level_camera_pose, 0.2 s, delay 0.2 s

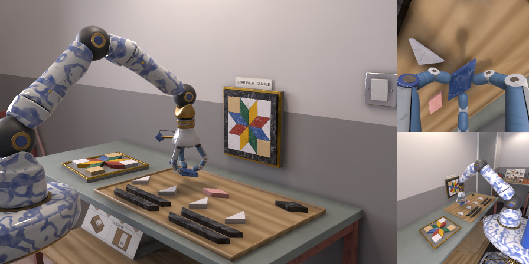R -47 435 1360, 0 100 0, 63 0 77, 39, tips 0 -31 132, 22 13 132, -22 13 132. Base. Camera 491, -1 22 98, 100 2 0
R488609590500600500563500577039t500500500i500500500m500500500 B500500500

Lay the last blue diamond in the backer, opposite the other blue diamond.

R469607602500600500574500567024t500504498i497497498m502497498
